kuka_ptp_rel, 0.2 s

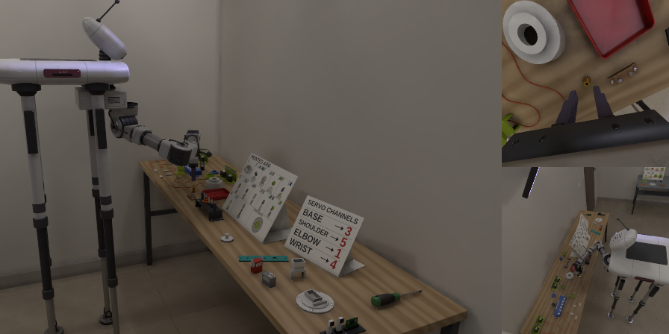R joints 66 77 -98 133 -105 93 -92, 585 14 80, 0 0 -100, -34 -94 0, 30. Torso joints 657. Base. Camera -107 -2041 741, 43 86 -27, 90 -44 3

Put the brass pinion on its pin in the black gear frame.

PTP_REL {A1 0.09, A2 -0.61, A3 -2.03, A4 -0.46, A5 -1.81, A6 -1.14, A7 -0.14}
